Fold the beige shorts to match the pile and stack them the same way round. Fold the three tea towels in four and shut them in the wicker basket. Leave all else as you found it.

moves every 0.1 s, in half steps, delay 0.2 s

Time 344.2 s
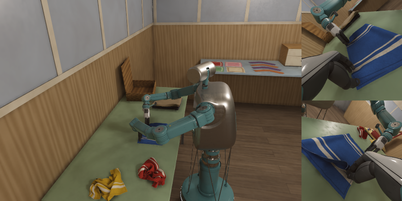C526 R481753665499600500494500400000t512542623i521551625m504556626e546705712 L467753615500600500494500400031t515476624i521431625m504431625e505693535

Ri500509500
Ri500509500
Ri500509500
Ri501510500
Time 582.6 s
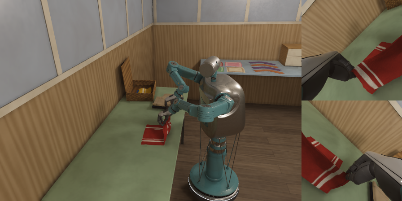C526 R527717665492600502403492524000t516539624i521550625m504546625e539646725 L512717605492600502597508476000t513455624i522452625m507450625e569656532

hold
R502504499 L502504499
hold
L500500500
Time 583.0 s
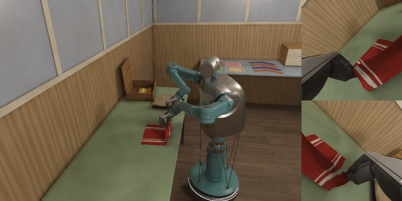C526 R530720664495600501403495524000t516539624i521550625m504546625e538648723 L515720604495600502597505476000t513455624i522452625m507450625e570658531

hold
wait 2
R499500498
hold
R502500499
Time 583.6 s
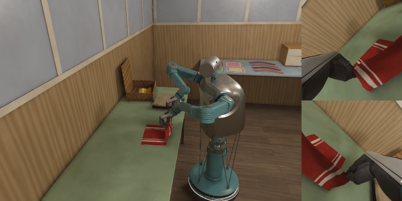C526 R530720664495600501403495524000t516539624i521550625m504546625e538648723 L515720604495600501597505476000t513455624i522452625m507450625e570658531

hold
hold
hold
hold
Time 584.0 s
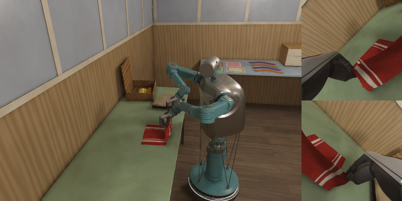C526 R530720664495600501403495524000t516539624i521550625m504546625e538649723 L515720604495600501597505476000t513455624i522452625m507450625e570658531

hold
R492502502 L493504499
R485508501 L487508500
R477514502500498500500 L480514501500498500500
R470516503 L474516501
R466516503499498498500 L472518502500498500500
R467518505501498497500 L471518500498496501500e483502515
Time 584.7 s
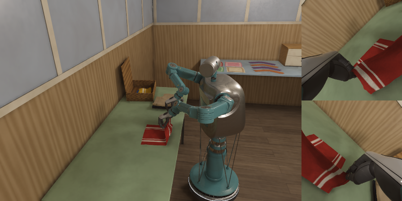C526 R527722664495600501403495524000t516539624i521550625m504546625e538650724 L512722604495600501597505476000t513455624i522452625m507450625e569659532

R468518502 L471518500e482500518
R468518502500498500500 L471516500499498498500
R468518502499496498500e501504511 L472518502
R469518504 L472520502499498498500
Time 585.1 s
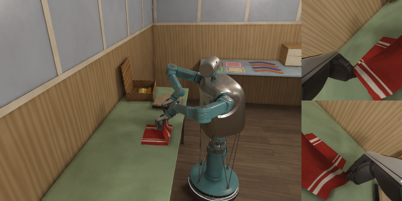C526 R520726664496600502403496523000t516539624i521550625m504546625e537653726 L506726604495600501597505478000t513455624i522452625m507450625e565660535

R469520504 L474522501
R470522503499498498500 L474522501500498500500
R470522503 L474522501499498498500
R471522505 L474522501499498498500
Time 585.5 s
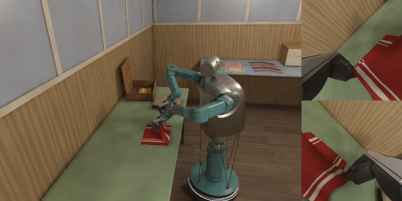C526 R513730665497600501402497521000t516539624i521550625m504546625e537655727 L500730604497600500598503479000t513455624i522452625m507450625e562661538

R470524503499500498500 L474522501
R470524503499498498500 L472522502500498500500
R470524503499498498500 L472524502501498497500
R472522502 L475524503
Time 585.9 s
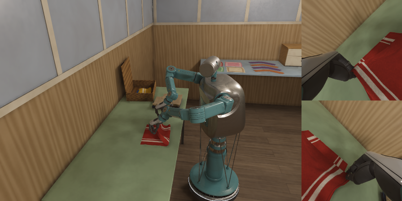C526 R507735666499600501402499520000t516539624i521550625m504546625e536658728 L495735604498600500598502480000t513455624i522452625m507450625e558664541

R472524502499498498500 L477524502499498498500
R472524502e497510493 L474524501
R473526504 L474524501
R475526503 L477526502
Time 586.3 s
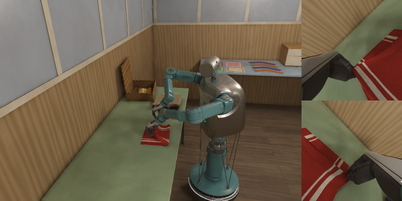C526 R501740666500600500402500519000t516539624i521550625m504546625e536662728 L489740605500600500598500481000t513455624i522452625m507450625e555667545

R475526503 L477526502
R475526503500498500500 L477528502500498500500e486514522
R475526503 L477526502e488510521
R475526503 L477526502
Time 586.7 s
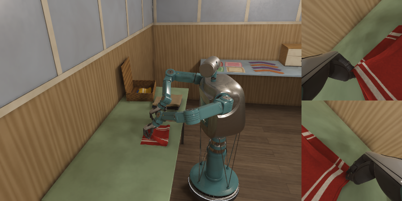C526 R495745667500600500402500518000t516539624i521550625m504546625e535665726 L484746605500600500598500482000t513455624i522452625m507450625e552671549

R480522501 L483522502
R485516501 L487514500
L494506501
L498502501501498502500
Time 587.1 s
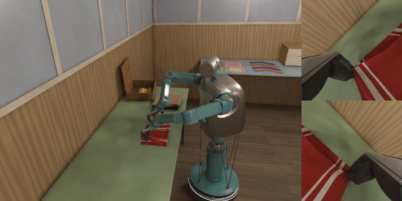C526 R490751667501600500402501517000t516539624i521550625m504546625e535669725 L479751606500600500598500483000t513455624i522452625m507450625e550674553

hold
hold
R496502502 L496500500499500498500
R495502503 L494502501
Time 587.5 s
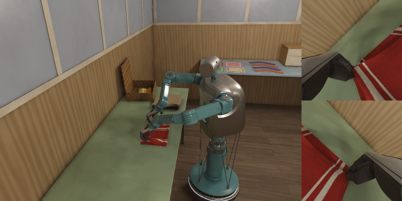C526 R489752667500600500402500517000t516539624i521550625m504546625e535670725 L478752606499600500599501483000t513455624i522452625m507450625e550674554

R490504503499498498500 L490504503499500498500
R487504502 L487504502498500496500
R487504502499500498500 L487504502
R488504503498500496500 L487504502501502497500
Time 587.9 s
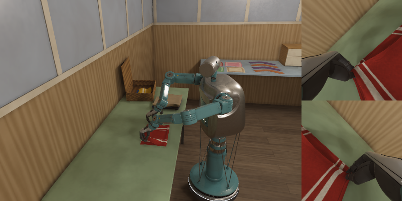C526 R488752667501600500401501517000t516539624i521550625m504546625e535670725 L477752606501600500599499483000t513455624i522452625m507450625e549675555

R490504503 L489504501501500497500
R492504502 L494502501499500498500
L496502502
hold
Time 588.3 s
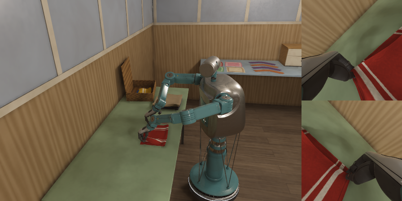C526 R485753668503600499401503517000t516539624i521550625m504546625e534671725 L475753606503600500598497483000t513455624i522452625m507450625e548676558

hold
hold
R498500501t504533483i498479489m501490494 L499500498t506468483i497521489m498511494
R496500502t502516493i499493496m500502498 L497500499t504487493i499504497m498501497
R496500502t500496499i500510500m500517501 L496500500t502509500i500489501m498488501
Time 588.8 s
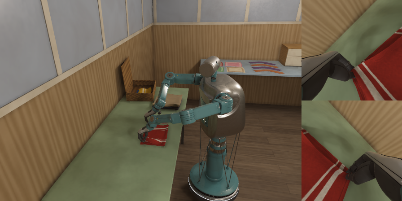C526 R485753668503600499401503517000t516539624i521550625m504546625e534671724 L474753607503600499598497483000t513455624i522452625m507450625e547676559

R495500503501500502500t499488500i500518501m499521501 L494500501501500502500t502518501i500487500m498485501
R494500501t499485501i500516499m500517500 L494500501t502521501i500484500m499487501
R494500501501500502500i500510500m500508500 L495500503501500502500t501514501i499488500m499492500
R494500501501500502500t500496501i500502500m500501500 L495500503501500502500t500505500i499494500
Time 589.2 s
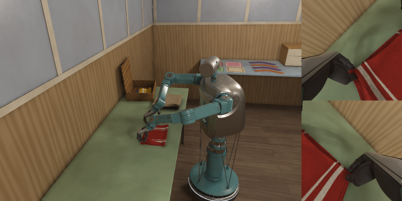C526 R484753668502600499401502517013t515534623i521562626m504563626e534671724 L473753607503600499598497483010t515465624i522442625m505438626e547676559

R494500501m500499500 L494500501
R496500500i500498500 L494498501501500502500t500499500
R496500502501500502500
R498500501 Lt500499500
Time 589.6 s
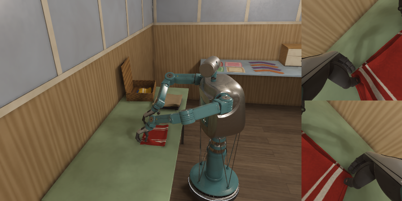C526 R482753668501600500401501517025t515527625i521567626m504567625e534672724 L472753607502600500599498483026t515474624i521433625m504433625e547677560

hold
hold
R496500500501500502500 L496502500500498504500
R492500502500500504500e498498496 L492502502501498506500
R488502503501500506500e498500496 L488502503501500506500
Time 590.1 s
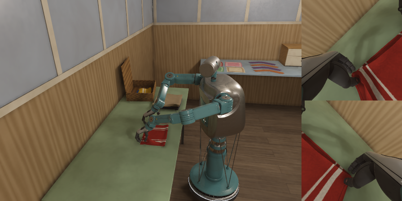C526 R482753669500600500401500517024t515527625i521566625m504566625e534672724 L471753607501600500599499483025t515473624i521434625m504433625e547677560

R486502502502500508500e500500496 L484502503502500508500
R484502503501500511500 L482502504503500510500
R481500502501500511500 L483502502501500511500
R482502504502500508500 L483502502501500511500
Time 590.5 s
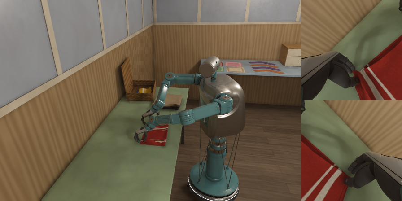C526 R479754669496600501402496517024t515527625i521566625m504566625e534672723 L469754607496600501599504484025t515473624i521434625m504433625e547678560

R482500504503500510500 L481500502503500510500
R482500504501500511500 L481500502503500510500
R482498504501500511500 L480500501501500511500
R482498504502500508500 L481500502501500511500
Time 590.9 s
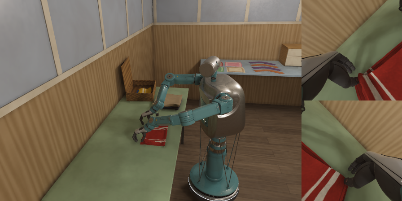C526 R475754670489599502402489517024t515527625i521566625m504566625e534673722 L465754608489599502598512484025t515473624i521434625m504433625e547680561

R482498504502500508500 L483498502503500510500e498504505
R484494503502500508500 L485494501502500508500
R488490503501500506500 L486488502501500506500
R490484503501500506500 L488484503
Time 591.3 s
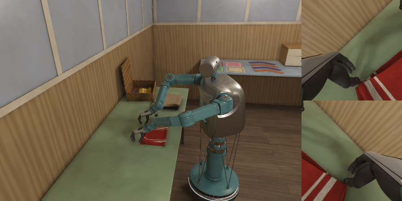C526 R471753671482598503403482517024t515527625i521566625m504566625e534674722 L460754608481598503597519484025t515473624i521434625m504433625e547682562

R492482502 L489482501502500504500
R492482502501500502500 L491480500502500504500
R492482502501500502500e499484498 L494482501500500504500
R492480502502500504500 L494482501
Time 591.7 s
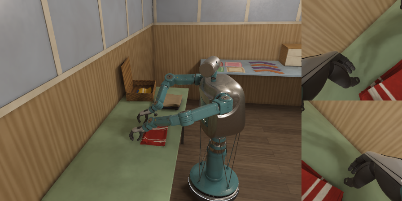C526 R469750671478598503404478516024t515527625i521566625m504566625e534673722 L458751609478597504596522484025t515473624i521434625m504433625e546681563

R494482501 L494482501501500502500
R494482501499500503500 L494480501501500502500
R494482501499500503500 L494482501
R495486503 L494486501499500503500
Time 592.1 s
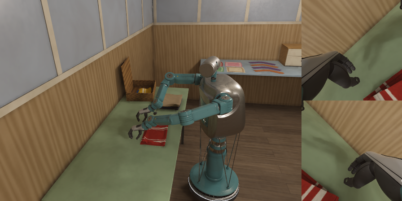C526 R467746672476597504404476516024t515527625i521566625m504566625e534671722 L456746609476597504596525484025t515473624i521434625m504433625e546680563

R496490502501500502500 L496490502
L498496501501500502500
L498498501
hold
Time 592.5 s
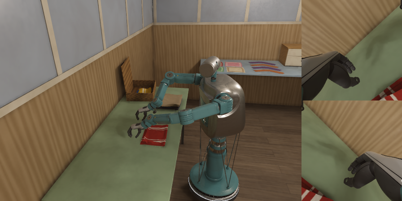C526 R466743672475597504405475516024t515527625i521566625m504566625e534669723 L455743609474597504595526484025t515473624i521434625m504433625e546679563

hold
R501496497501494497500t500498500i500502500m500502500 L511496499501494497500t500503500i500497500m500497500
R503492492500486496500t500492500i500508500m500508500 L524492499500488496500t500509500i500491500m500491500
R506486486501478493500t500487500i500513500m500513500 L538488500500482491500t500514500i500487500m500487500
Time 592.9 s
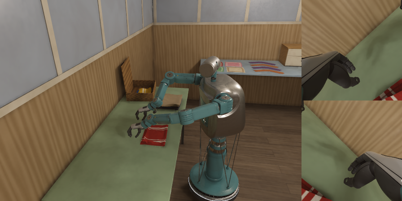C526 R466743672475597504405474516024t515527625i521566625m504566625e534669723 L455743609474596504595526485025t515473624i521434625m504433625e546679563

R510484484500472491500t500488500i500512500m500512500 L546486498499478489500e506478484
R511484481500470491500 L552484497499474489500e505474487
R509484482502468490500 L553482499499474489500
R509484482501468488500e505472506 L553484499501474488500
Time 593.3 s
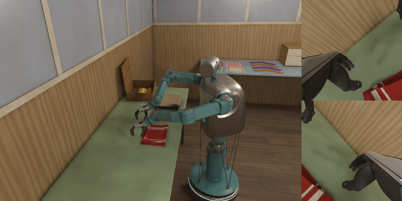C526 R468740669480598501402480499048t515515625i521579625m504579625e535667725 L464740609479598501598521498049t515485624i521421625m504421625e547676559

R509486482501470488500e504474503 L551484500501474488500
R510486480501470488500 L554486501501474488500
R509488478501468488500 L553490504499474489500
R510490475501468493500 L552492506500474491500
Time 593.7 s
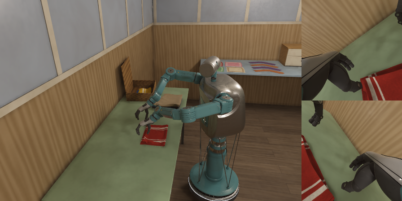C526 R470737665488599498404488476052t515513625i521580625m504581625e536662727 L475737609487599499598513518052t515487624i521420625m504420625e548672557

R510496475503468496500 L551498509501474493500e496492511
R512502474503468496500 L550500512502474495500e495494513
R514504473503468496500e497516499 L549502514503474496500e493498517
R513504472501468497500 L551506518502474495500
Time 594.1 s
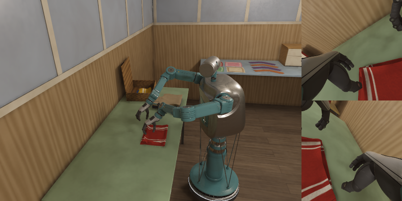C526 R472736659493600498412493454052t515513625i521580625m504581625e536659726 L487736610493600498593507536052t515487624i521420625m504420625e548670558

R511504472501466497500 L551506518502474495500
R512502470503466496500 L553504517502474495500
R515504471503466496500 L551504513501474497500
R514506473503466496500 L550504516501474497500
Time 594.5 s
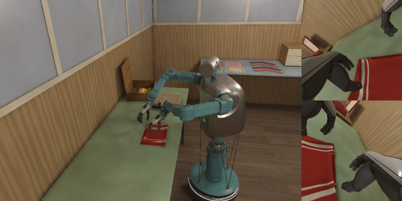C526 R475736653496600498425496434052t515513625i521580625m504581625e535662725 L498737614496600499584504554052t515487624i521420625m504420625e546671561

R512506474503468496500 L548504517502476495500
R511508472504468498500 L546506518502474495500e492506526
R513510472502466499500 L543508519503474496500e491496533
R516516473501466497500 L538514524502474499500e489494543
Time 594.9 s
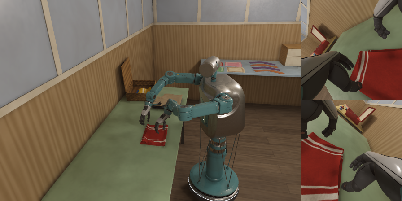C526 R478738648499600499443499418052t515513625i521580625m504581625e534668723 L508737617499600500572501569052t515487624i521420625m504420625e545673565

R517524470499468498500 L533518531501472502500e489506545
R515528471499468498500 L528520531501472502500
R516530473499466498500 L525522533501472502500
R512530474499468498500 L521524530501474502500
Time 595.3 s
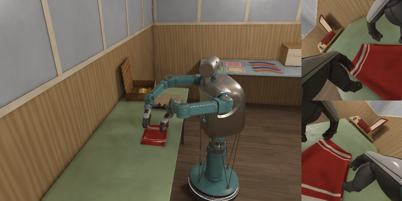C526 R482742641501600499464500407052t515513625i521580625m504581625e533676718 L516741623498600501557500582052t515487624i521420625m504420625e543673574

R509534478499474498500 L516528528501478502500
R503536488500484500500 L504532518501486502500
R498534496 L493532508
R498520501 L492520502
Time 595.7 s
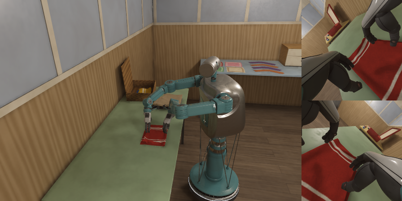C526 R484748636503600499485500401052t515513625i521580625m504581625e534684710 L520746629497600501542501591052t515487624i521420625m504420625e542680583

R498508501
L500500500
hold
hold
R496500502 L498502501
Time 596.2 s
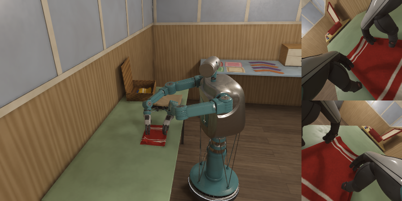C526 R484752636502600499486500401052t515513625i521580625m504581625e534688707 L519749630497600501541501591052t515487624i521420625m504420625e542683584

R494502501 L494506501
R489504501 L492510502
R487506502 L490510503
R486506502 L490510503
R484506503 L489512501
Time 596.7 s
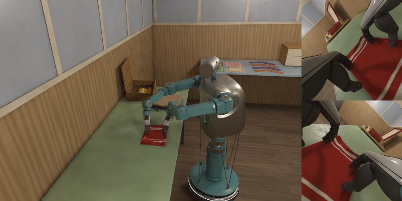C526 R482752636502600500486500401052t515513625i521580625m504581625e535688706 L518751630497600501541501591052t515487624i521420625m504420625e542683585

R486506502 L489512501
R486506502 L490512503
R489504501 L493510503
R492504502 L494506501
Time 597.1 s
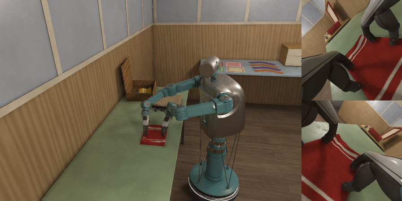C526 R479754637502600499486500401052t515513625i521580625m504581625e535690701 L515753630497600501541501591052t515487624i521420625m504420625e542684586

hold
hold
L500500500
hold
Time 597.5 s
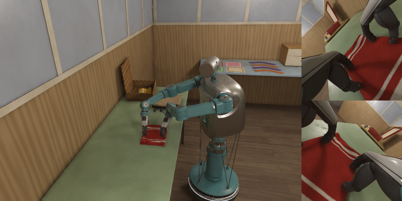C526 R478755637502600499486500401052t515513625i521580625m504581625e536690697 L514754630497600501541500591052t515487624i521420625m504420625e542685587

L500502500
R498502501 L500504500
R500506500 L500506500
R502508499 L500506500
R500508500 L500506500
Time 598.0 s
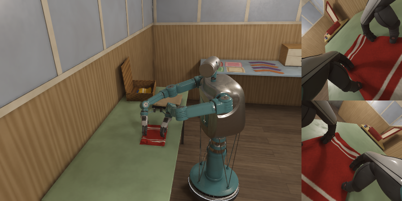C526 R477755637502600499486500401052t515513625i521580625m504581625e536690697 L514755630497600501541501591052t515487624i521420625m504420625e542685587

R500510500 L500506500
R500510500501500497500 L500508500
Rt501500499
L500508500
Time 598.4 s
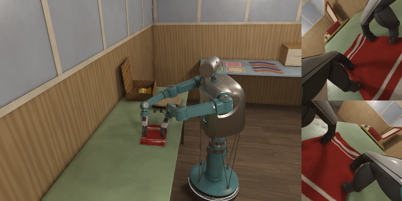C526 R478756637502600499486499401052t515513625i521580625m504580625e536691696 L514756630496600501541501591052t515487624i521420625m504420625e542686587

hold
Lm500499501
Rt500501500m501502501
hold
Rm501502502
Rt500502501m500502502 Lt499500500
Rt500504500i500497500m500499501 Lt500497500i500502500m500502500
R501508502502500499500t500505500i500495500m500496500 Lt500495500i500505500m500505500
